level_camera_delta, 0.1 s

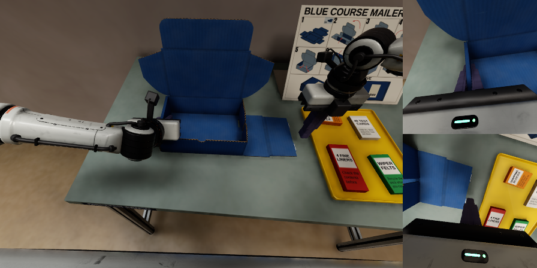R 306 443 328, -1 100 0, 100 1 2, 0. L -115 472 407, 5 63 78, 100 -1 -6, 9. Base. Head 2 54. Camera 496, 0 81 59, 100 0 0

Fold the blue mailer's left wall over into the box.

R500501501500500499501 L497509498503500500498 B500500500 E500499
